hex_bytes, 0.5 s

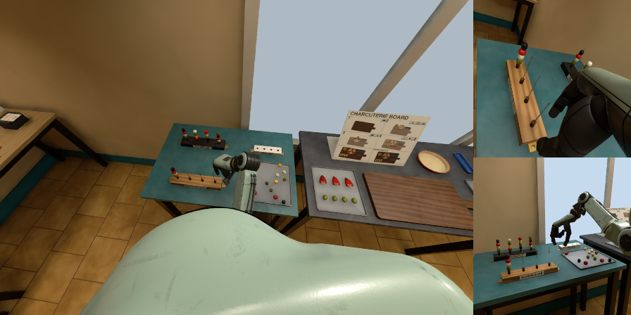R -76 755 399, -11 99 -9, -67 -1 74, 22, tips 19 27 149, 20 85 150, 8 53 89, -13 49 79. Base. Camera 927, 0 83 56, 100 0 0

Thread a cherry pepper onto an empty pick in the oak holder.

4443E79CB8387FA66ECF0800800800800800800800800800800800800800800800
